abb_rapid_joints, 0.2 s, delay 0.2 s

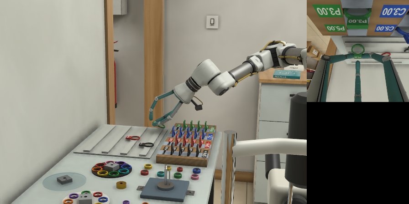R joints 89 64 -102 122 34 -57 14, 694 -262 52, 70 4 -71, 30 89 35, 21, tips 0 -20 199, 15 10 199, -11 7 198. Torso joints 291. Base. Camera 244 1353 542, 26 -93 -24, -96 -27 0
MoveAbsJ [89.2,64.3,-101.9,122.2,34.3,-57.4,13.9], vmax, fine, tool0;
g_MoveTo 21.1;
Set_thumb [0.0,-19.7,199.1];
Set_index [15.1,9.6,199.4];
Set_middle [-11.3,6.6,197.7];
Set_torso [291.0];
Set_base [0.0,0.0,0.0];

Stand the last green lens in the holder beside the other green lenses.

MoveAbsJ [85.2,68.1,-102.3,127.0,26.0,-57.0,18.3], vmax, fine, tool0;
g_MoveTo 6.2;
Set_thumb [0.0,-16.3,198.0];
Set_index [11.7,4.2,197.7];
Set_middle [-11.1,6.5,197.6];
Set_base [0.0,0.1,0.0];
